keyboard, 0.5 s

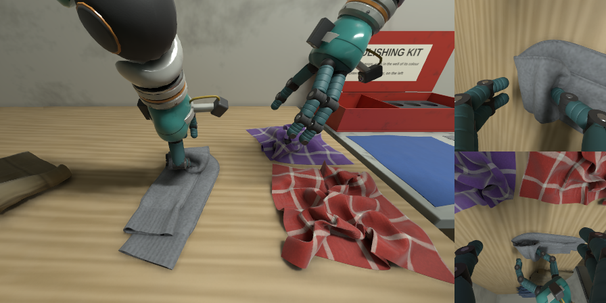R 109 106 286, -47 88 0, 0 0 -100, 125, tips 0 -72 146, 12 71 146, -12 71 147. L -85 179 293, -2 87 50, 3 50 -86, 54, tips 0 36 146, 12 -35 147, -12 -36 147. Base. Head 0 33. Camera 1054, 0 54 84, 100 0 0

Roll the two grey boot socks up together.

R> x1 L> f6 s6 k5 x26 thumb 0 -7 0 index 0 6 0 middle 0 6 0
